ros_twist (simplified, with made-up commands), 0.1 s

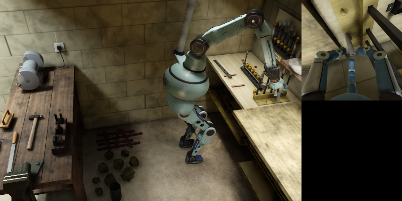R 483 -253 804, 52 14 -84, 58 67 47, 33, tips 0 -25 147, 21 12 146, -21 12 147. Base. Camera -709 -1612 1963, 16 77 -62, 98 -20 0

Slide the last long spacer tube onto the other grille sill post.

twist: {linear: {x: 0.029, y: 0.001, z: -0.036}, angular: {x: 0.00, y: 0.00, z: 0.00}}
gripper: {position: 0.033}
thumb: {thumb_x: 0.000, thumb_y: 0.000, thumb_z: 0.000}
index: {index_x: 0.000, index_y: 0.000, index_z: 0.000}
middle: {middle_x: 0.000, middle_y: 0.000, middle_z: 0.000}
cmd_vel: {linear: {x: 0.000, y: 0.000}, angular: {z: 0.00}}
